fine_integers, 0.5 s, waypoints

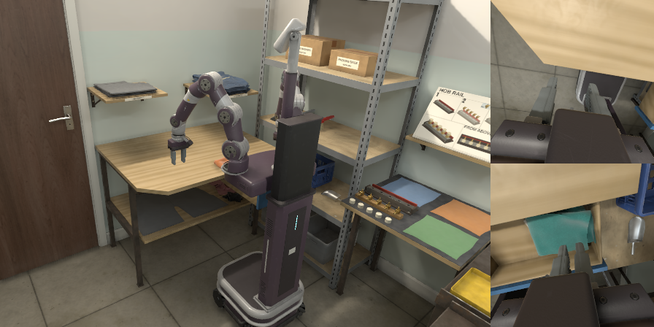R 293 -358 882, -6 -9 -99, 1 -100 9, 12. L 353 331 950, 4 0 -100, 0 -100 0, 45. Base. Camera -1127 1117 1744, 69 -58 -43, -62 -78 6
29350,-35776,88167,30475,37,-984,1204,35256,33070,95040,31387,-36,655,4473,0,0,0

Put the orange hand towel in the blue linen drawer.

21743,-35681,82550,29590,-4,-1822,1204,35346,33016,95006,31395,-37,662,4473,-21,-2,0
